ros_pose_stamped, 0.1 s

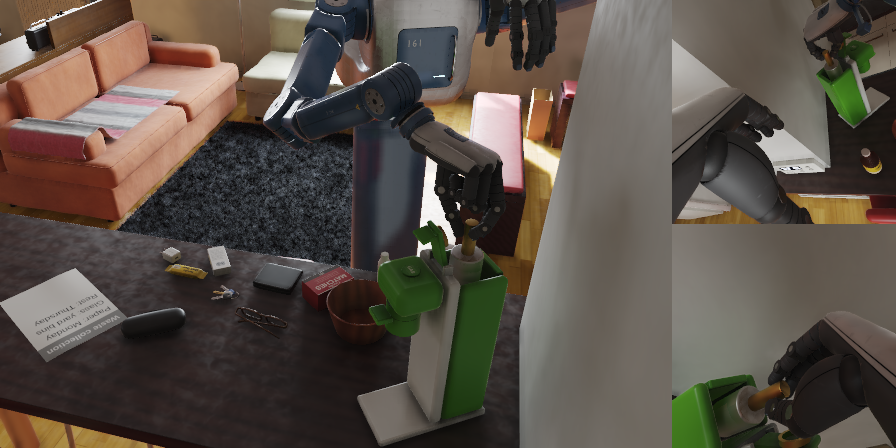R 1008 -190 458, 35 4 -94, 59 76 25, 13, tips 23 43 177, 34 79 179, 9 74 177, -14 61 79, -31 59 72. L 604 27 635, 0 0 -100, -100 0 0, 136, tips 21 16 175, 30 -149 177, 6 -149 178, -18 -150 173, -40 -147 146. Camera 1801 -592 1033, -82 16 -55, 19 98 0
right_pose: {position: {x: 1.0081, y: -0.1904, z: 0.4577}, orientation: {x: 0.334, y: 0.926, z: 0.078, w: 0.160}}
right_gripper: {position: 0.0125}
right_thumb: {thumb_x: 0.0227, thumb_y: 0.0426, thumb_z: 0.1767}
right_index: {index_x: 0.0344, index_y: 0.0793, index_z: 0.1788}
right_middle: {middle_x: 0.0093, middle_y: 0.0736, middle_z: 0.1770}
right_ring: {ring_x: -0.0143, ring_y: 0.0611, ring_z: 0.0794}
right_little: {little_x: -0.0310, little_y: 0.0594, little_z: 0.0721}
left_pose: {position: {x: 0.6037, y: 0.0268, z: 0.6350}, orientation: {x: 0.707, y: -0.707, z: -0.001, w: 0.000}}
left_gripper: {position: 0.1363}
left_thumb: {thumb_x: 0.0214, thumb_y: 0.0155, thumb_z: 0.1753}
left_index: {index_x: 0.0299, index_y: -0.1485, index_z: 0.1770}
left_middle: {middle_x: 0.0057, middle_y: -0.1491, middle_z: 0.1779}
left_ring: {ring_x: -0.0177, ring_y: -0.1499, ring_z: 0.1726}
left_little: {little_x: -0.0398, little_y: -0.1471, little_z: 0.1458}

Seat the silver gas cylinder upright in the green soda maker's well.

right_pose: {position: {x: 1.0065, y: -0.1899, z: 0.4260}, orientation: {x: 0.334, y: 0.926, z: 0.078, w: 0.158}}
right_gripper: {position: 0.0000}
right_thumb: {thumb_x: 0.0265, thumb_y: 0.0769, thumb_z: 0.1640}
right_index: {index_x: 0.0293, index_y: 0.0582, index_z: 0.1697}
right_middle: {middle_x: 0.0085, middle_y: 0.0661, middle_z: 0.1729}
right_ring: {ring_x: -0.0145, ring_y: 0.0615, ring_z: 0.0788}
right_little: {little_x: -0.0304, little_y: 0.0594, little_z: 0.0722}
left_pose: {position: {x: 0.6029, y: 0.0269, z: 0.6350}, orientation: {x: 0.707, y: -0.707, z: -0.001, w: 0.000}}
